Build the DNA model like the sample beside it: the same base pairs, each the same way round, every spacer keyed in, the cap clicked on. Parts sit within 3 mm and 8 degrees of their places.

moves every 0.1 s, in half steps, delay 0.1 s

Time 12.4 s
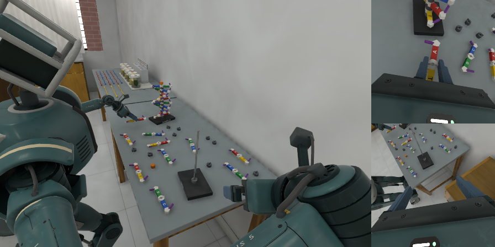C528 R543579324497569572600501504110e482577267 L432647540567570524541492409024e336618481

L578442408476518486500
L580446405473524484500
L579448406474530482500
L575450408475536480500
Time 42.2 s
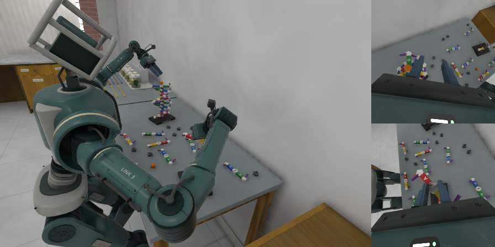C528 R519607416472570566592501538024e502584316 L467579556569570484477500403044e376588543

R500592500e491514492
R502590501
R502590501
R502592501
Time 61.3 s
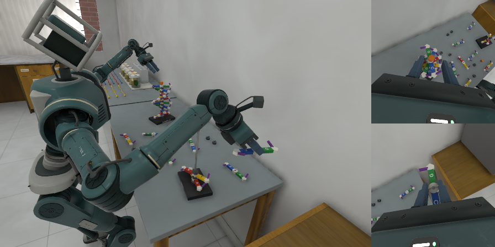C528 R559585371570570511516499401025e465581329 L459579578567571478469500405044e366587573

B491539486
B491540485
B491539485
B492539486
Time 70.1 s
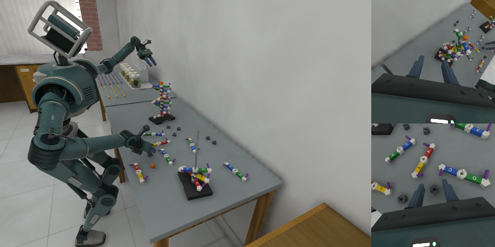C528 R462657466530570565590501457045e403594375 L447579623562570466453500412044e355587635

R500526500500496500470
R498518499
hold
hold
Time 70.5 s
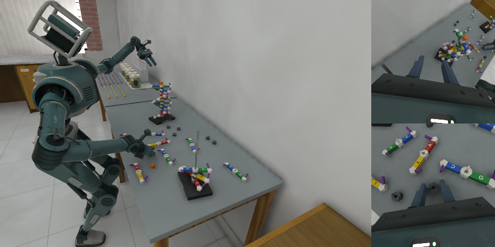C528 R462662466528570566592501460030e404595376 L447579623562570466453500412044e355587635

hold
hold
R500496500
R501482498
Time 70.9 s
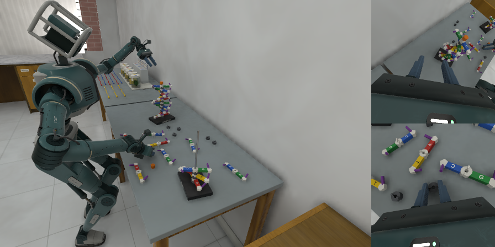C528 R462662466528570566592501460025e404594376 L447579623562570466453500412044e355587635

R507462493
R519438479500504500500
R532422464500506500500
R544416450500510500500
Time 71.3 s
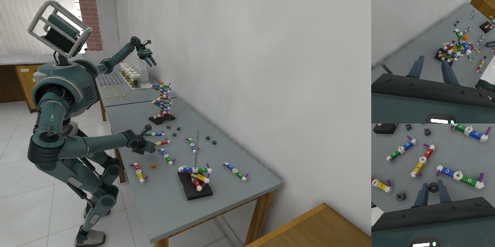C528 R466649462530570565591501458025e401589374 L447579623562570466453500412044e355587635

R554414440500512500500
R558414433500516500500
R559416432500520500500
R560418430500524500500
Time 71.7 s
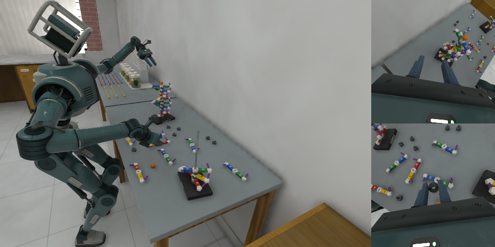C528 R479631448537570561585501448025e398584372 L447579623562570466453500412044e355587635

R562418428500528500500
R562420428500528500500
R564420428498528499500
R563420429498526499500
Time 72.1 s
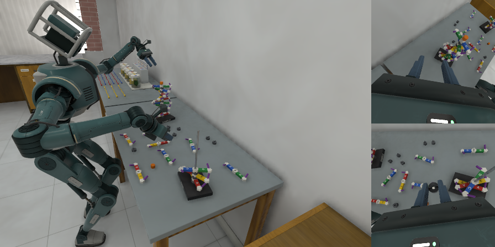C528 R491616434547570553574501433025e398583372 L447579623562570466453500412044e355587635

R562420428500524500500
R559422432500520500500
R556428436500516500500
R549436444498510499500
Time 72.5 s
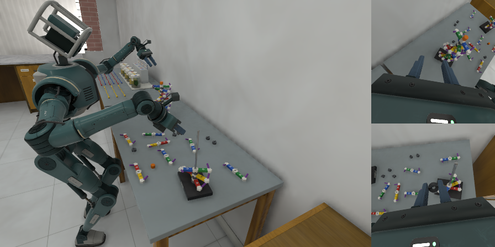C528 R506597418556571544561501421025e407583376 L447579623562570466453500412044e355587635

R541448455498508499500
R529464469
R519476479500504500500
hold
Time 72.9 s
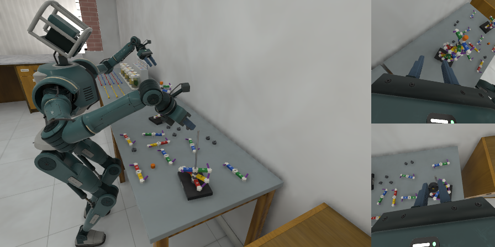C528 R513588410557571541558500419025e415582380 L447579623562570466453500412044e355587635

R502498497
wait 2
R500500500
hold
R510500507
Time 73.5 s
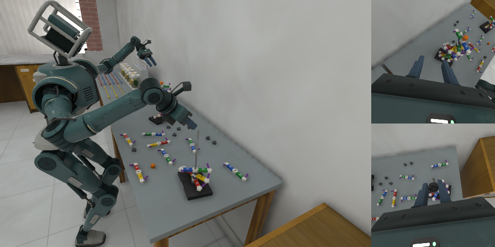C528 R513588410558571541558500418025e415582381 L447579623562570466453500412044e355587635

R525500517
R535506527498502499500e526498518
R537516528e525496517
R526522518501502498500e515502510
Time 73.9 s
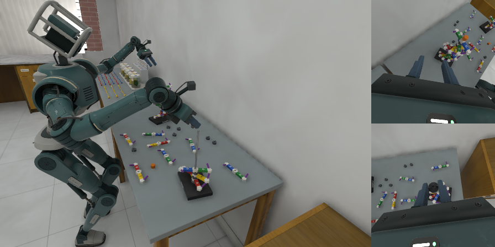C528 R518588413558571540558500418025e419582383 L447579623562571466453500412044e355587635

R512522508501502498500
R503524502
R500528500
R500542500
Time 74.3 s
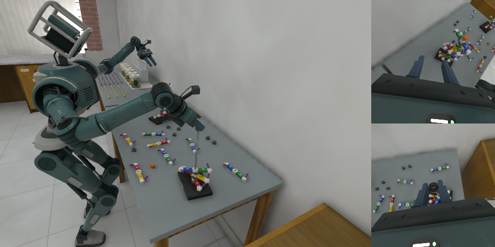C528 R521594416559570540556499417025e420583384 L447579623562570466453500412044e355588635

R501568498
R501578498
R500584500
R500588500
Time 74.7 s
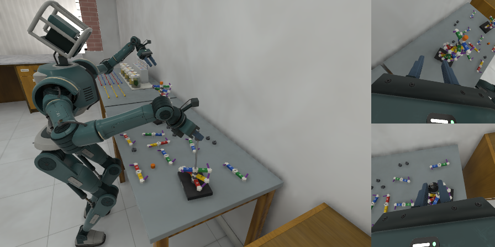C528 R521608415559570540557499418025e416588382 L447579623562570466453500412044e355588635

R500588500
R500588500
R500586500
R500578500
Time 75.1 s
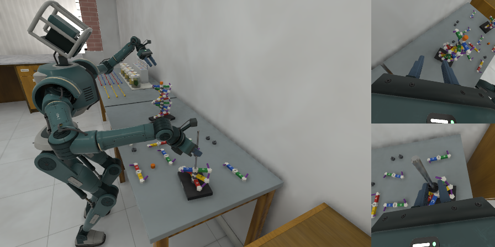C528 R521624415559570540557499418025e415591381 L447579623562570466453500412044e355588635

R500562500
R500544500
R500528500
R500514500
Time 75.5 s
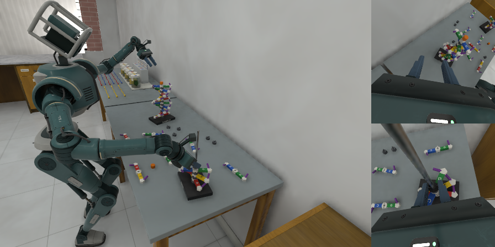C528 R520639415559570540557499418025e414596382 L447579623562570466453500412044e355588635

hold
hold
R500502500499500502520
hold
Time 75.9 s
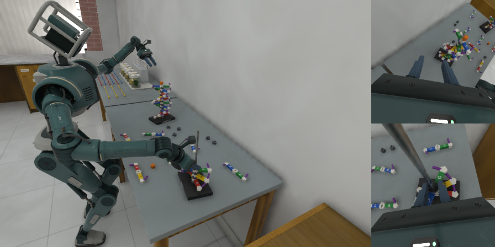C528 R520640415559570540557499418025e414596382 L447579623562570466453500412044e355588635

hold
hold
hold
hold
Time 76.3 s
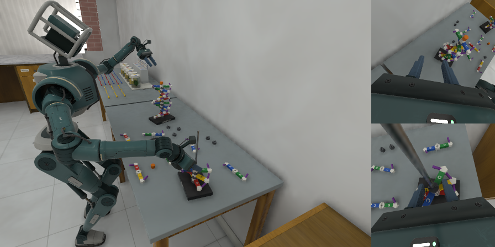C528 R520640415559571540557499418045e415596382 L447579623562570466453500412044e355588635

R492492497
R480478491
R457470492500496500500
R432470507500488500500
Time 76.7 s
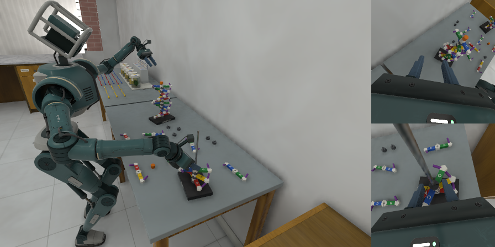C528 R517637414559571540557499418045e413594380 L447579623562570466453500412044e355588635

R418482531500480500500
R414498558502472501500
R420510578502464501500
R428514594500456500500
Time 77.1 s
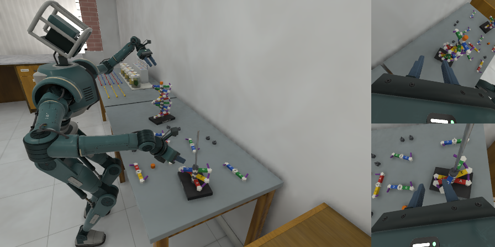C528 R498635425549571551572500431045e400588373 L447579623562570466453500412044e355588635

R439516599500450500500
R451514595502448501500
R461512585502448501500
R466512578500448500500e543528525
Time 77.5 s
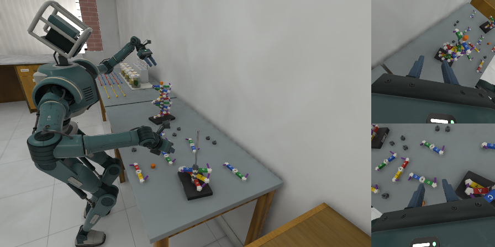C528 R486638445526570566593500463045e405592376 L447579623562571466453500412044e355588635

R468512575500448500500e546528529
R470510572500448500500e551528535
R471510570499448502500
R474510570500450500500
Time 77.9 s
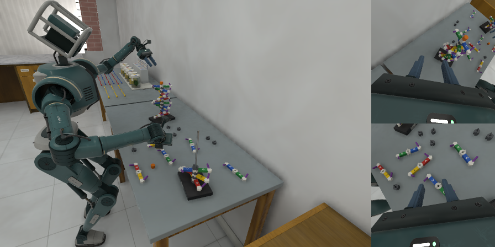C528 R479640461499570571600501501045e416598384 L447579623562570466453500412044e355587635

R474510570500450500500
R472510573500450500500
R471510577500450500500
R470512582500450500500
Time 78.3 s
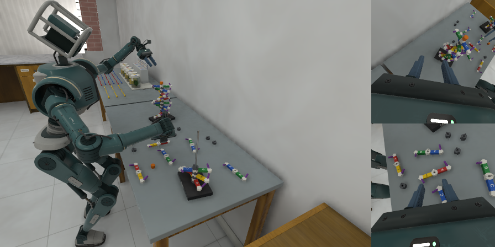C528 R473642477472570566592501539045e428604397 L447579623562571466453500412044e355587635

R469514588500450500500
R464516599500450500500
R463518606500454500500
R462522612500458500500
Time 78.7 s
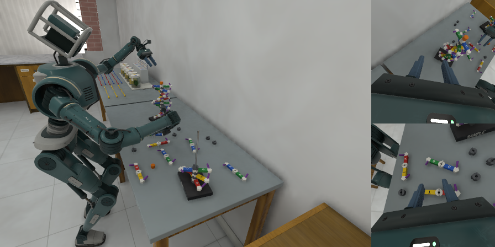C528 R466645494452570553575501566045e437607411 L447579623562571466453500412044e355587635

R463526603498466499500
R470528586498476499500
R480528561500486500500
R489530534
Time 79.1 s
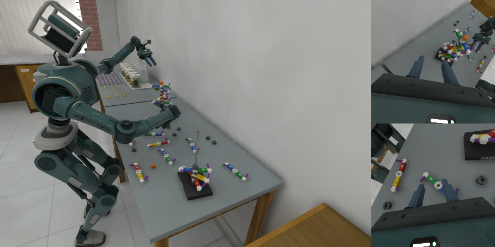C528 R459652516440570540556501583045e444610437 L447579623562571466453500412044e355587635

R496522512
hold
R500502500
hold
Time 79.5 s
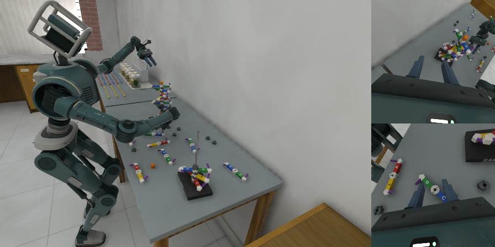C528 R458655518441570540556501583045e443611438 L447579623562570466453500412044e355587635

hold
R500516500
R500530500
R500534500
R500528500500500500471
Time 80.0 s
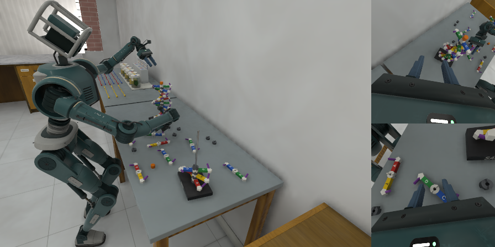C528 R458658518441570540557501582045e443613439 L447579623562570466453500412044e355587635

R498516499
hold
R500500500
hold
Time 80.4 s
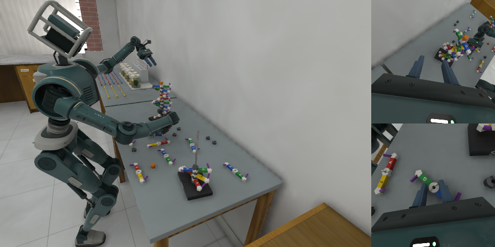C528 R458661517441570540556501583024e442614439 L447579623562570466453500412044e355587635

hold
R501498498
R502480497
R507458490500502500500
R520438468500512500500
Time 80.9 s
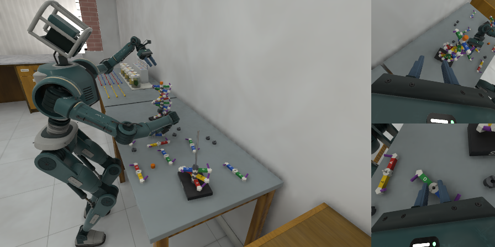C528 R458659517441570540557501582024e443613438 L447579623562571466453500412044e355587635

R534426443500524500500
R545422427502536501500
R548426419502544501500
R546438422500548500500e475468405
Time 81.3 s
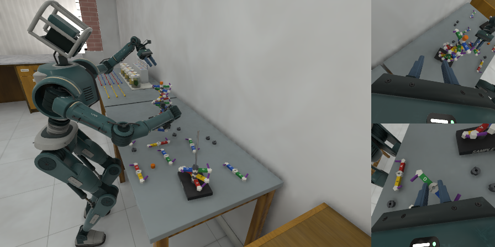C528 R465645507449570550570500572024e442608425 L447579623562570466452500412044e355587635

R543448430499550502500
R538454438501550503500
R537458443500552500500
R535462446500552500500
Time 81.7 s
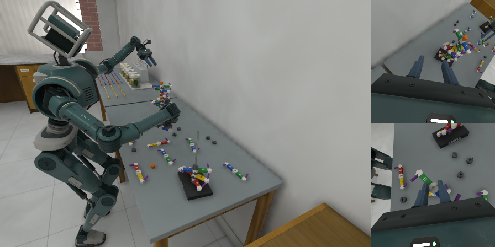C528 R474633491470570565591501541024e436602406 L447579623562570466453500412044e355588635

R532466449500550500500
R530470453500550500500
R529468454500550500500
R529468454500550500500
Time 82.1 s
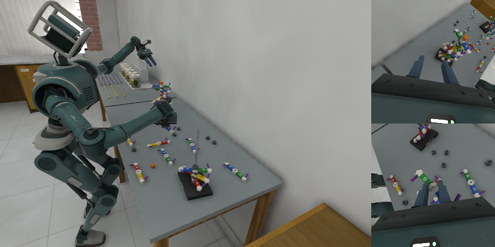C528 R483625479500570571600501499024e425596391 L447579623562570466453500412044e355587635

R528470456501550498500
R528470456501552498500
R529468454500552500500
R529470454500550500500
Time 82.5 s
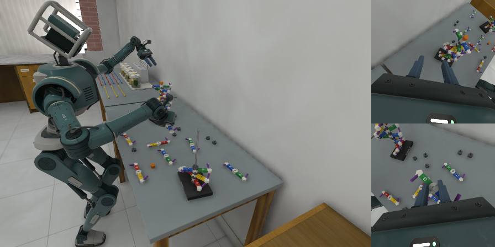C528 R488619471525570567594500466024e420593385 L447579623562570466453500412044e355588635

R527470453500550500500
R528468452500552500500
R530466450500552500500
R531466448502552501500
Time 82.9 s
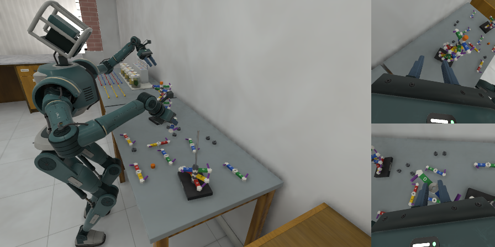C528 R495611459551570550571499430024e415588381 L447579623562570466453500412044e355587635

R534464441502552501500
R536460437500552500500
R540454431499552502500
R544448421499550502500e518480510
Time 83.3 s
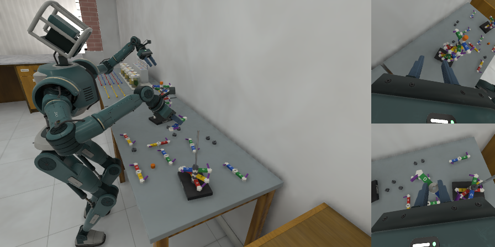C528 R503603446566570528539499408024e416586382 L447579623562570466453500412044e355587635

R546444415500548500500
R543446420500540500500
R538454434500530500500
R528468452498520499500
